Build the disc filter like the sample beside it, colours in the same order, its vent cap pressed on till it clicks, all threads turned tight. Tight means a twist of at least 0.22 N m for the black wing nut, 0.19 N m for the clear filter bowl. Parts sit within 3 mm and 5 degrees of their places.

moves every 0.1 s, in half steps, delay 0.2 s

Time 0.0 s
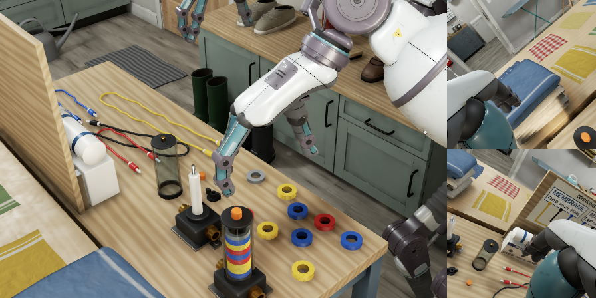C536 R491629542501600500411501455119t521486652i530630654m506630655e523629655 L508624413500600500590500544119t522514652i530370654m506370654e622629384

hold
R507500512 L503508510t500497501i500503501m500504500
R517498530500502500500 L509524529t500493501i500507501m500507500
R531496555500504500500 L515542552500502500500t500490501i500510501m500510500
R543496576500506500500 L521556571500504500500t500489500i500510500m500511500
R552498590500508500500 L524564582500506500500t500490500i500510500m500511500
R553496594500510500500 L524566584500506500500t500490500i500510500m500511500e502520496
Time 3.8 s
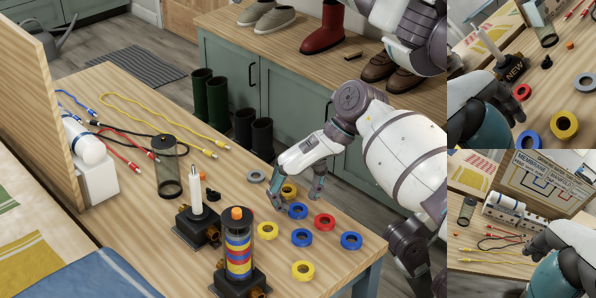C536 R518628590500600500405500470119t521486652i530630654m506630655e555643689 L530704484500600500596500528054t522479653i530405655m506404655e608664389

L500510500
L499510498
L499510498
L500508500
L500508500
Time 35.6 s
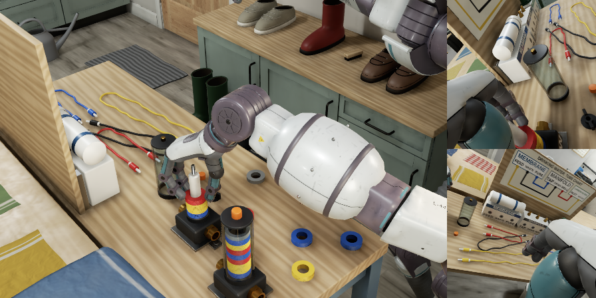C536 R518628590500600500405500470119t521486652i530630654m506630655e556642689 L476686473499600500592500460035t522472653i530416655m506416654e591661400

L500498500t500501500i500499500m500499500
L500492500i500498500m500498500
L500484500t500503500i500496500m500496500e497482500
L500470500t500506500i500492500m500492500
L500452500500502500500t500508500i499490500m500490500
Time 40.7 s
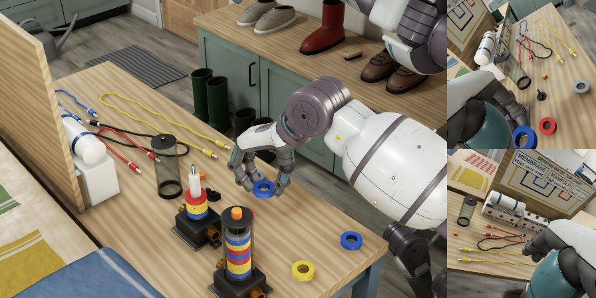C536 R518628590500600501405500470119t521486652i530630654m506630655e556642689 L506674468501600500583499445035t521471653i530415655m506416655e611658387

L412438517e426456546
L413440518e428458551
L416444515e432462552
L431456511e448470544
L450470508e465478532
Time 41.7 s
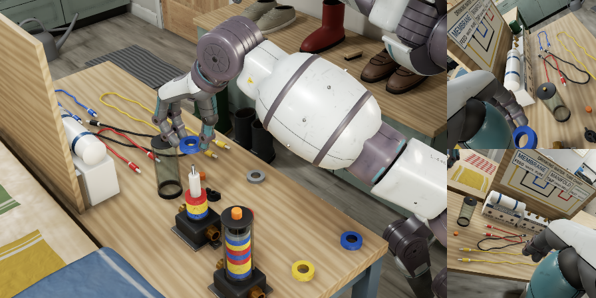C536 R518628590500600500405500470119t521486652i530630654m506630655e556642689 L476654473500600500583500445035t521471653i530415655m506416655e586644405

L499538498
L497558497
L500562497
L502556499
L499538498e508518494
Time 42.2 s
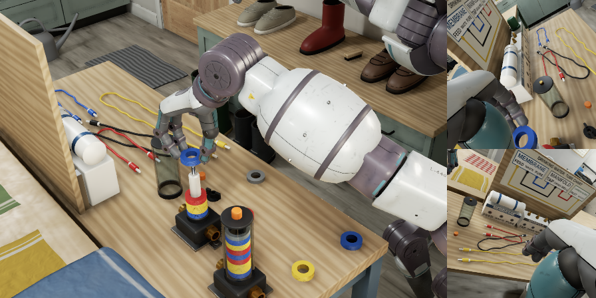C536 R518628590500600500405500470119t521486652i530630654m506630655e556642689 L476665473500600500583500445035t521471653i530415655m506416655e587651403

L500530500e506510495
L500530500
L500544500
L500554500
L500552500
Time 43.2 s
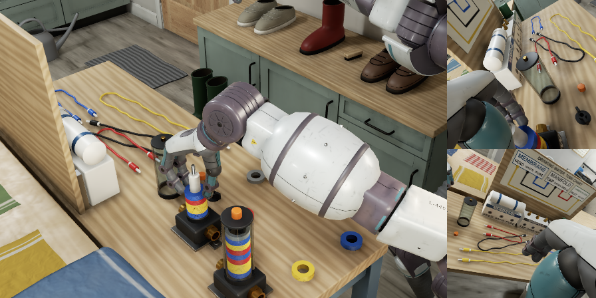C536 R519628590500600500405500470119t521486652i530630654m506630655e556642689 L476683473500600500583500445035t522471653i530416655m506416655e590661401

Lt502492499i500505499m500503499
L499502498t500497500i500502500m500501500
L499500498t499500500i500499500m500499500
L500500500t499500500
L500498500t500501500i500499500m500499500
L500494500i500499500m500499500
L500486500t500503500i500497500m500497500
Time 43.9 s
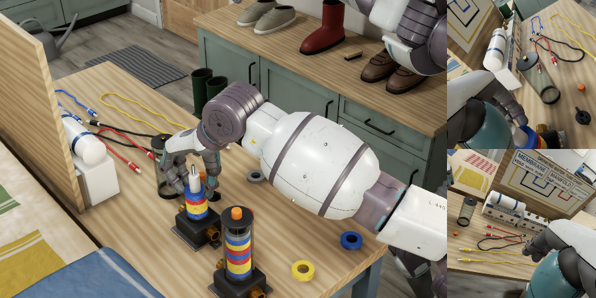C536 R518628590500600500405500470119t521486652i530630654m506630655e556642689 L476683473500600500583500445038t521473653i530414655m506415655e590660401

L500468500t500507500i500491500m500492500e496474501
L503446500t500509500i500490500m500489500
L508420504t500510500i500489500m500488500
L521408509t500510500i499490500m500489500
L550430518
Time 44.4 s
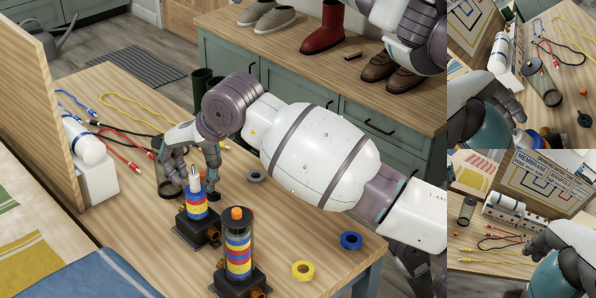C536 R518628590500600500405500470119t521486652i530630654m506630655e556642689 L476674473500600500584500445055t521480654i530405655m506405655e589654402

L576468528t500503500e535484473
L581520528e544508465
L576560525e543532467
L557594518e539552472
L537602513e534554479
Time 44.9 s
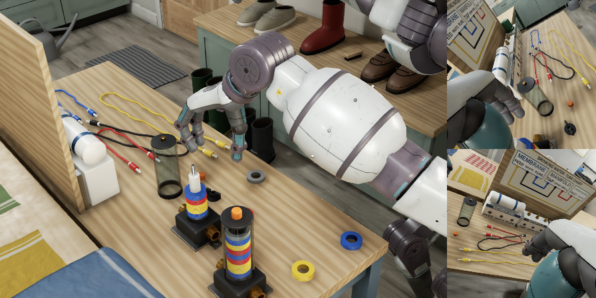C536 R519628590500600500405500470119t521486652i530630654m506630655e556643689 L492666479499600499584500445071t521488654i529396655m506397655e597653396

L523608509e527552485
L515608506
L507586502
L503562500
L501532502
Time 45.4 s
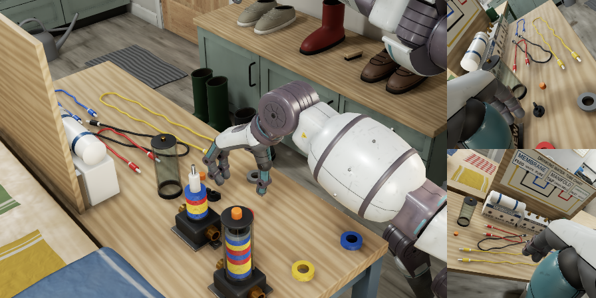C536 R518628590500600500405500470119t521486652i530630654m506630655e556643689 L500693482500600500583500445071t521488654i529396655m506397655e604667392

hold
hold
L500500500
L500504500t500498500m500502500
L502520499t500494500i500503500m500506500
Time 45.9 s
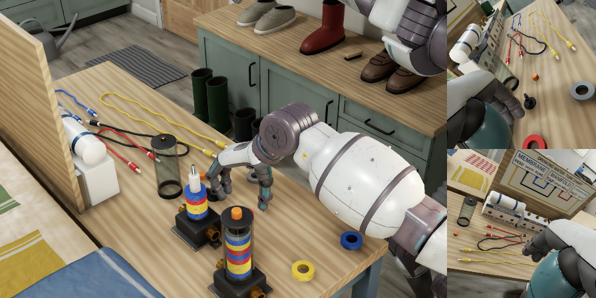C536 R518628590500600500405500470119t521486652i530630654m506630655e556643689 L500698482500600500583500445071t521488654i529396655m506397655e604669392

L502538499t500491500i500507500m500509500
L499546498t500489500i500510500m500511500
L499544498t500490500i500511500m500511500e507514499
L500530500t500490500i500511500m500511500e507510499
L500514500t500490500i500511500e504506499
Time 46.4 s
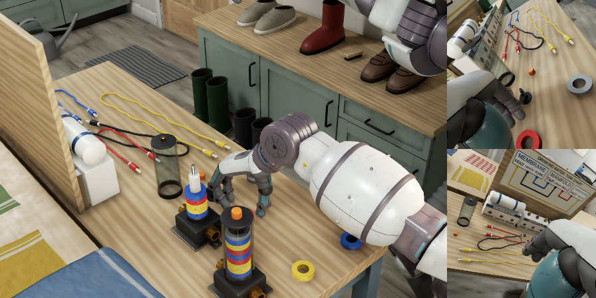C536 R518628590500600500405500470119t521486652i530630654m506630655e556642689 L500706481500600500583500445052t521478654i529404655m506407655e606673392

Lt500490499i500508499m500506499
L500506500t500500499i500504499m500502499
Lt500498499i500505499m500503499
Lt501494498i500506498m500504498
Lt501490498i500507498m500504499
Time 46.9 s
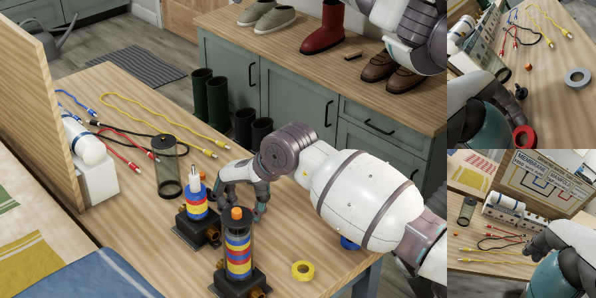C536 R518628590500600500405500470119t521486652i530630654m506630655e556642689 L500709482500600500583500445037t521472653i529414655m506415655e606674392

hold
L502500499i500506499
L500482500
L500458500t500492499i500505499
L497430500t500494499i500504499
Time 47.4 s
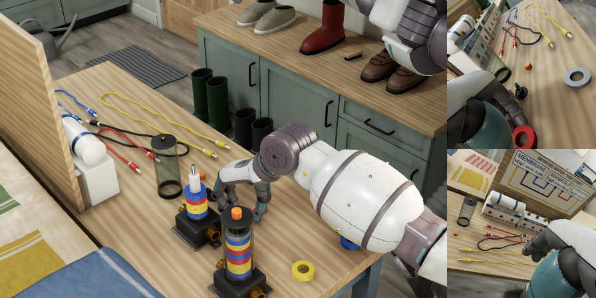C536 R518628590500600500405500470119t521486652i530630654m506630655e556642689 L500708481500600500583500445035t522471653i530415654m505416655e606673392

L494410500
L490400498e481448505
L483398496t500493499m500502499e478444508
L474402491e473444512
L467406489e472448516
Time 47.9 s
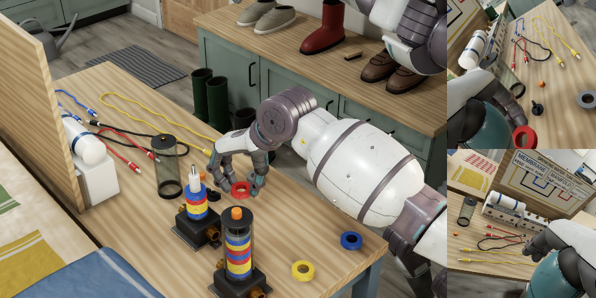C536 R518628590500600500405500470119t521486652i530630654m506630655e556642689 L498685481500600500583500445035t522471653i530416654m505416654e602662393

L453410485e464450522
L442418481e461454528
L435430479t500492499m501503500e457460533
L435434479t500491498i500505499m501503499e459460535
L445454481t500490498m500504499e469470529
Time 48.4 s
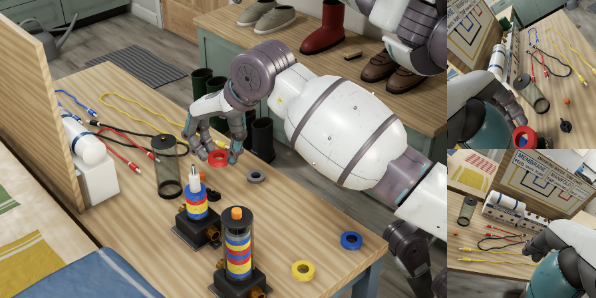C536 R518628590500600500405500470119t521486652i530630654m506630655e556642689 L485662476500600500583500445035t522471653i530416654m506416654e592649400

L459470485m500504499
L478482492
Lt500492499
Lt500493499i500504500m500503499
Lt500494499
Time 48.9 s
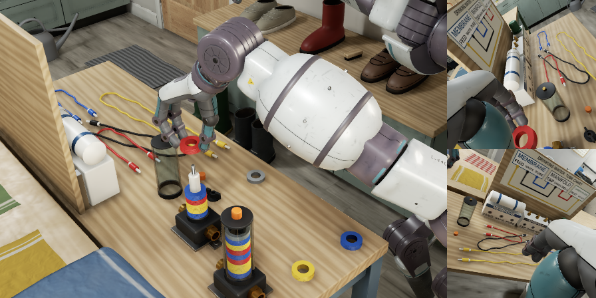C536 R518628590500600500405500470119t521486652i530630654m506630655e556642689 L476654473500600500583500445035t522471653i530416654m506416655e586644405

Re493508495 L500504500
L499522498
L499544496
L499556496
L500566497
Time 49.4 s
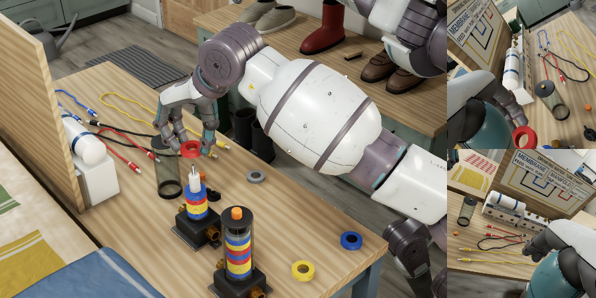C536 R518628590500600500405500470119t521486652i530630654m506630655e555643689 L476659473500600500583500445035t521471653i530416655m506416655e586648404

L500554497e512528490
L499540498e509516492
L500536500
L501542502
L500546500
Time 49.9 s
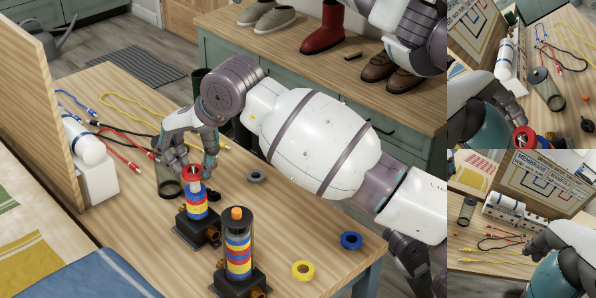C536 R518628590500600500405500470119t521486652i530630654m506630655e555643689 L476673473500600500583500445035t522471653i530416655m505416655e588655402

L499542498
L500526500
L500508500
hold
Lt500492499i499504499
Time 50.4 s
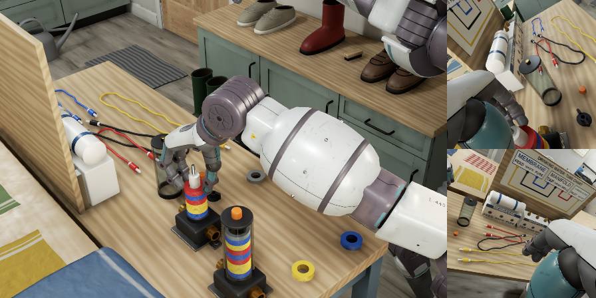C536 R518628590500600500405500470119t521486652i530630654m506630655e555643689 L476680473500600500583500445035t522471653i530416655m505416654e589659401

Lt500493499
L500502500t500498500i500501500m500501500
L500500500t500501500i501500500m500499500
Li501499500
L499498498t500501500i500499500m500499500
L500494500t500501500i500498500m500499500
L500484500t500503500i500496500m500497500
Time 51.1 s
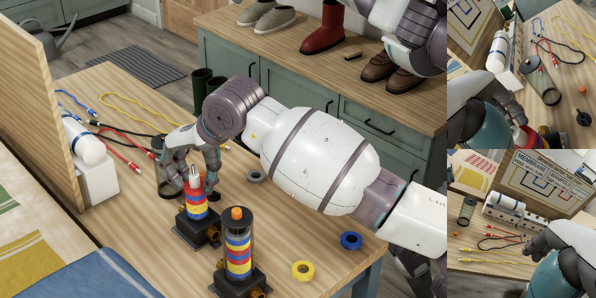C536 R518628590500600500405500470119t521486652i530630654m506630655e555643689 L476680472500600500583500445038t522473653i531414655m505415655e589659401

L500466500t500507500i500492500m500492500
L503448497t500509500i500490500m500490500e500470500
L516428491t500510500i499489500m500488500e506458495
L534418482t500511500i499490500m500489500e515456487
L560436465t500507500e543474467
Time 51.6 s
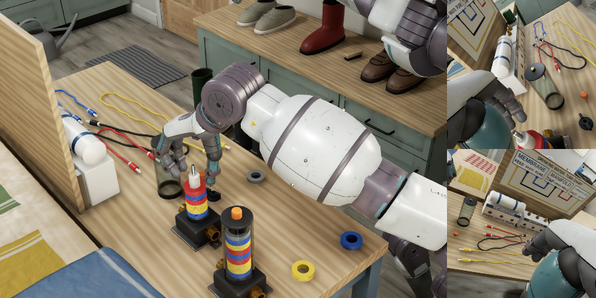C536 R518628590500600500405500470119t521486652i530630654m506630655e555643689 L478667471500600500583500445061t522483653i530402655m505402655e589653401

L581466450t500503500e564494452
L590498442e579514444
L590520442i500499499e589522444
L589536444e594526447
L588542447e598528452
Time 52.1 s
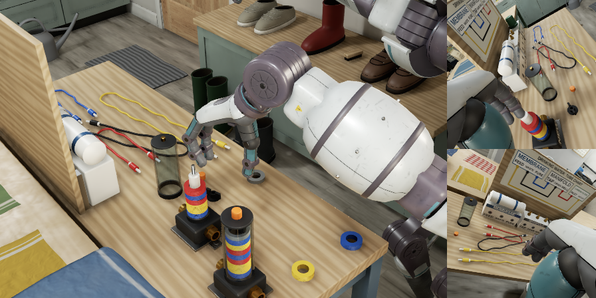C536 R518628590500600500405500470119t521486652i530630654m506630655e555643689 L499663458499600499584501445071t521488653i530397655m505397655e607652389

L585552449
L581560450
L574572454
L565578459
L551588468e575530484
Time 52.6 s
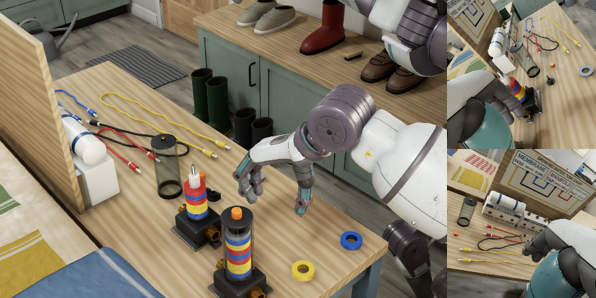C536 R518628590500600500405500470119t521486652i530630654m506630655e556643689 L519676446499600500584501445071t521488653i530396654m505397655e633661378

L538592476e563528488
L521580488e540524495
L509558495
L502530499
L500512500
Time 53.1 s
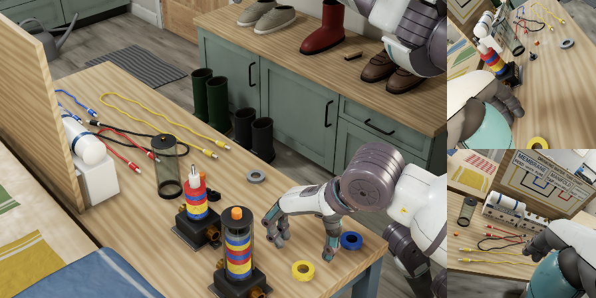C536 R518628590500600500405500470119t521486652i530630654m506630655e555643689 L528697441500600500584500445071t521488653i530396654m505397655e647669376

hold
hold
L500520500t500496500i500504500m500504500
L498538501t500493500i500507500m500507500
L498548501t500490500i500510500m500510500
L498542501t500489500i500511500m500511500
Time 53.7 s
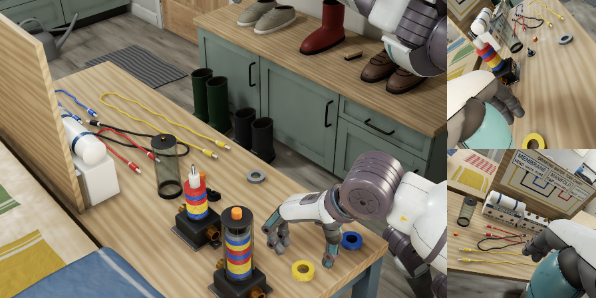C536 R518628590500600500405500470119t521486652i530630654m506630655e555643689 L528701441500600500584500445068t522486653i530398654m505399655e648671376

L500530500t500490500i500511500m500511500
L500514500t500490500i500511500m500511500
L500506500t500490500i500510500m500506500
Lt500491500i500504501m500506500
Lt500499499i501500500m500501499
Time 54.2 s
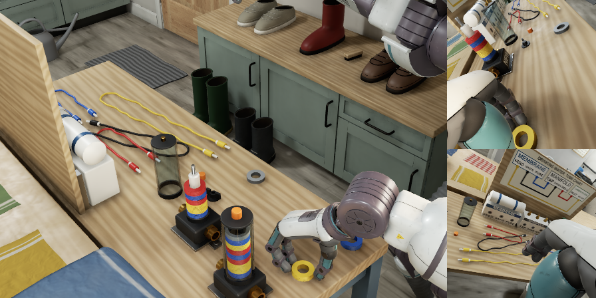C536 R518628590500600500405500470119t521486652i530630654m506630655e555643689 L528709441500600500584500445038t522473654i530415654m505415655e649674376

Lt500496498i500502499m501502499
Lt501492497i500504498m501503498
Lt501490498
L500500500i500505499m500504499
L498482501
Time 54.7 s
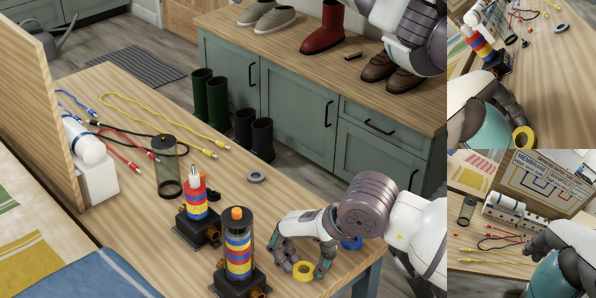C536 R518628590500600500405500470119t521486652i530630654m506630655e555643689 L528709441500600500583500445035t522471653i530416654m506416654e649674376

L495460504
L480438514t500493499i500504499e467476501
L462428524t500494499i500503499m500503499e443470506
L447426534
L440430537
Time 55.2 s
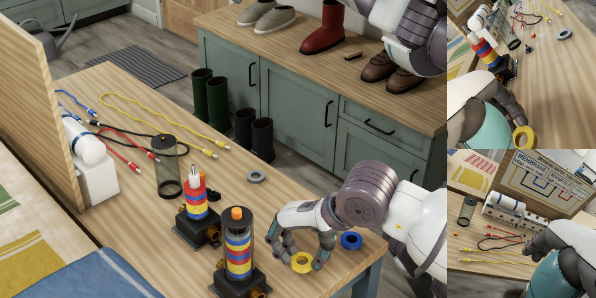C536 R519628590500600500405500470119t521486652i530630654m506630655e555643689 L525700443500600500583500445035t522471653i530416654m506416655e642669377

L436434538
L434436540
L432436544
L431438545e416462534
L430440544t500493499i499504500
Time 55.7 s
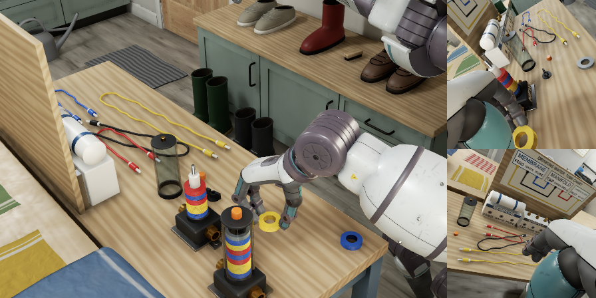C536 R518628590500600501405500470119t521486652i530630654m506630655e555643689 L508681453500600500583500445035t522472653i530416654m506416654e619663384

L431440542t500492499
L432442544m500504499
L431442542t500493499i500504499m500503499
L433444541e433458548
L435448541t500494499e439458549
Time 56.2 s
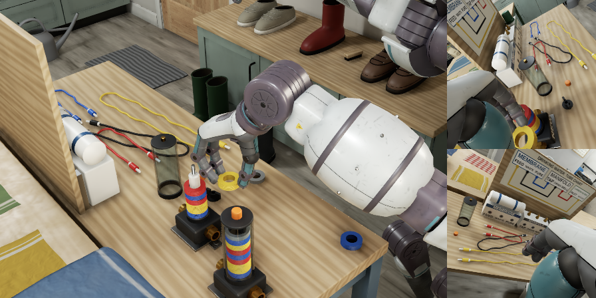C536 R518628590500600501405500470119t521486652i530630654m506630655e555643689 L490665465501600500583499445035t522471653i529416655m505416655e597653395

L447458534t500493499e454468541
Re500500500 L462472524t500492499m501504499
L482486510t500493499
L494500502m500503499
Li500503499
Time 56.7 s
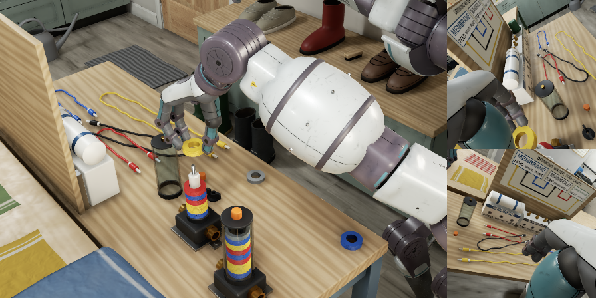C536 R518628591500600500405500470119t521486652i530630654m506630655e555643689 L476654473500600500583499445035t522472653i530416655m506417655e585646405

hold
L503504500
L502520499
L500538497
L500556497e508528491
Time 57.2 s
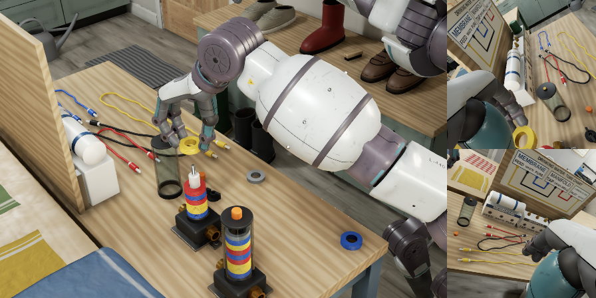C536 R518628590500600500405500470119t521486652i530630654m506630655e555643689 L476656473500600499584500445035t522472653i530416654m505417655e586647405

L500562497e509528489
L499554498
L500540500
L500530500
L500532500
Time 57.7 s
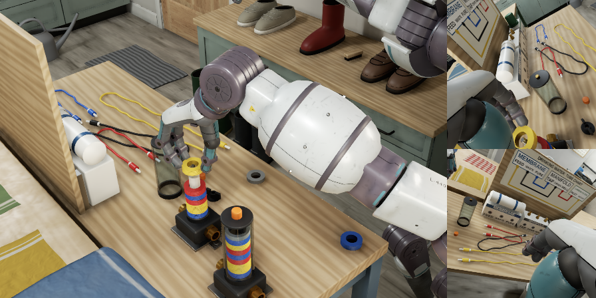C536 R518628590500600500405500470119t521486652i530630654m506630655e555643689 L476669473500600500583500445035t522472653i530416654m505417655e588654403

L500534500
L500532500
L500522500
hold
hold
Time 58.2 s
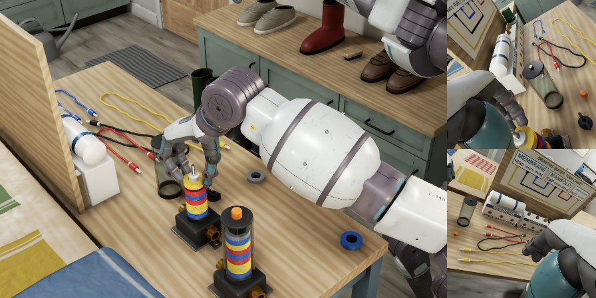C536 R518628590500600500405500470119t521486652i530630654m506630655e555643689 L476677473500600500584500445035t522472653i530416654m505417654e589658402

Lt500492498i500504499
Lt500491498i500505499m501504499
hold
Lt500495499i500503499m500502499
L500500500t500499500i500501500m499500500
Lt500501500i500499500
Li500499500m500499500
L500498500t500501500i500499500m500499500
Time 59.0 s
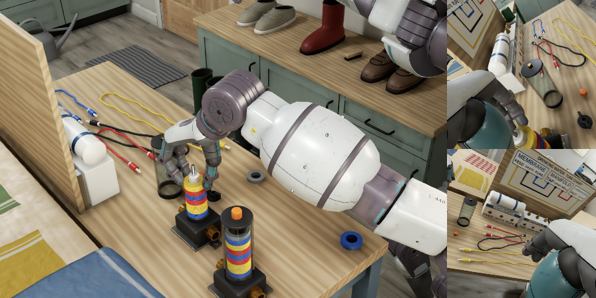C536 R518628590500600500405500470119t521486652i530630654m506630655e555643689 L476677473500600500583500445037t522473653i530416654m505416654e589658402

L500492500t500501500i500498500m500498500
L500480500t500504500i500495500m500495500
L501462502t500507500i500492500m500490500e497474503
L508442501t500510500i500489500m501488500e500464500
L526424497t500511500i500488500m501488500e508460494
L550426492t500509500i500489500m500490500e523468481
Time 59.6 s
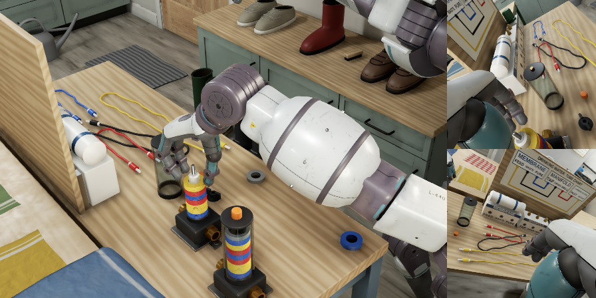C536 R518628590500600500405500470119t521486652i530630654m506630655e555643689 L476671473500600500583500445049t522478653i530409654m505408654e588654402

L579454486t500505500m500494500e549484462
L600492482e571504448
L604518481e581516445
L602536482
L599548484
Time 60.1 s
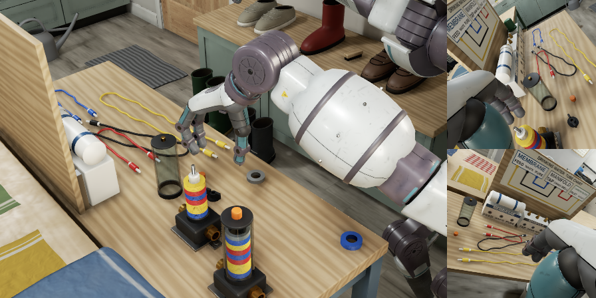C536 R518628590500600500405500470119t521486652i530630654m506630655e556643689 L494660470499600499584500445071t522488653i530396654m506396654e602651392

L598552486
L598552483
L598552483
L598554483e595524467
L596556484e601518470
